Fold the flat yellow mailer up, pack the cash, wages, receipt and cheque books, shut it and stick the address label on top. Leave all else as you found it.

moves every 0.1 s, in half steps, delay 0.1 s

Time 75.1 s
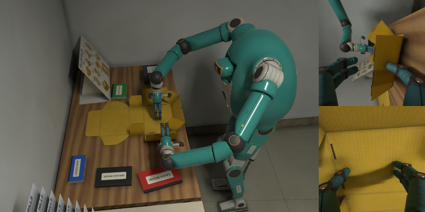C539 R487806626500600500508500400101t500440645i512558647m488559647e526735687 L496784556492514599501599486063t500542640i512462638m488462638e571751504

L492484562470500497500t500496498
L492478572455502496500t500495497
L493480575448500495500t500495497
Rt500507502m500498500 L493488578444500495500t500497498
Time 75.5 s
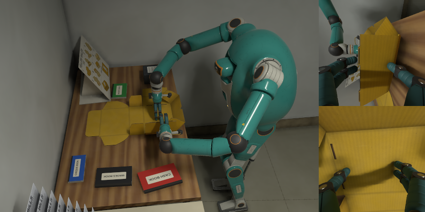C539 R487806626500600500508500400101t500441645i512558646m488559647e526735687 L495780569493535593503594465064t500542640i512461640m488461640e570746500

L493492581441500495500t500498499
L493494568450500497500e430428519
L495498536472500496500
L494502508491498498500
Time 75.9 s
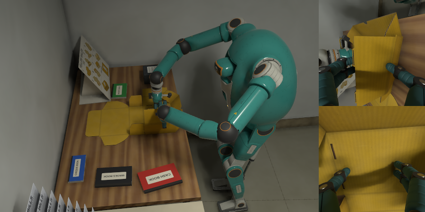C539 R487806626500600500508500400101t500440645i512558646m488558646e526735687 L494778585494571570505570429062t500539638i512461640m488461640e556729502

L496502499
Lt500500501
hold
L494500495503500500500t500496498i500507491m500507491
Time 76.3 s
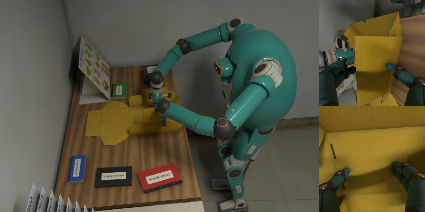C539 R487806626500600500508500400100t500440646i512558646m488558646e526735687 L494778585494572569506569428062t500540638i512461640m488461640e556729501

Rm500499501 L486492482507500500500t500489493i500508495m500507495
L475482463510500500500t500491497i500504500m500504500
L461470440513500500500t500488496i500507501m500506501
L446476423503502500500t500493498i500506500
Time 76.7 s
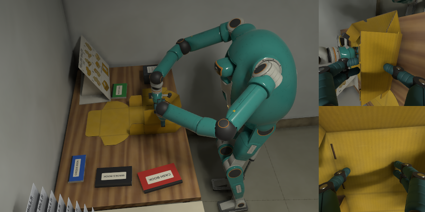C539 R487806626500600500508500400100t500441646i512558647m488558647e526735687 L490775580494568573506573432047t500531634i512467636m488467636e558729500

L435506417474502498500t500499500i500503499m500503499
L430528431447498500500t500506502i500497500m500497500
L423526459437494512500t500505501i500497499m500498499
L422516493437494522500t500501499i500499498m500499498
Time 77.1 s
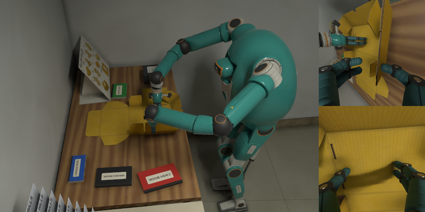C539 R487806626500600500508500400100t500441646i512558647m488558647e526735688 L479775564494580560506560421040t500528633i512471636m488471636e552723504

L423512522439492527500t500498497i500501497m500502497e444454560
L433516544445492523500t500497497i500502497
L450530565453492515500t500496497i500505496m500505496
L468548574464492505500t500498498i500497498m500497498
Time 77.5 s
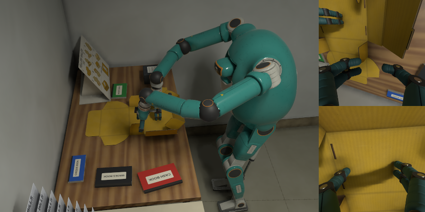C539 R487806626500600500508500400100t500441646i512558647m488558647e526735687 L464778566478595521504523403041t500529631i512471633m488471633e540715517

L478558564472494501500t500495499i500504499m500504498
L484560543480496500500i500505500m500505500
Ri500497501 L491558521t500497500i500505500m500505500
L497552508t500498500i500505500m500505500
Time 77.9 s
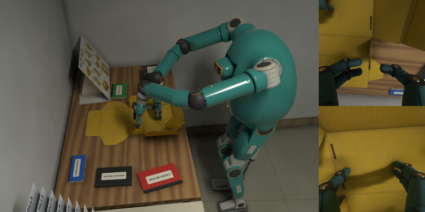C539 R487806626500600500508500400100t500441646i512558647m488558647e526735687 L459789578476597499508501400033t500524630i512474631m488474631e532718537

Rm500499500 L498542503i500505500m500505500
L496528505t500498500i500505500m500505500
Rt500506501 L496516505t500498500i500505500m500505500
Lt500497500i500505500m500505500
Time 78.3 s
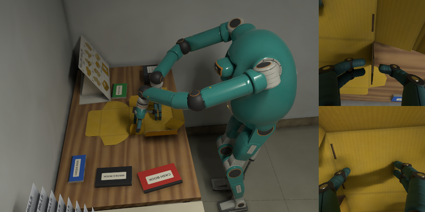C539 R487806626500600500508500400100t500441646i512558647m488558647e526735687 L459798580476597498508500400024t500522630i512481631m488481631e532723540

Lt500497500i500505500m500505500
Lt500496500i500505500m500505500
Lt500496500i500505500m500505500
Lt500496500i500505500m500505500
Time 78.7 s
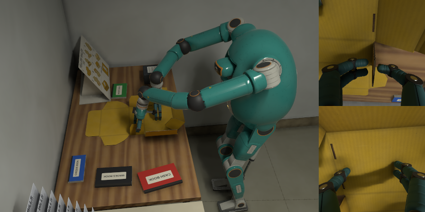C539 R487806626500600500508500400100t500441645i512558646m488558646e526735687 L459798580476597498508500400015t500518630i512486631m488486631e532723540

Lt500496500i500505500m500505500
Lt500496500i500505500m500505500
Lt500495500i500505500m500505500
Lt500495500i500505500m500505500
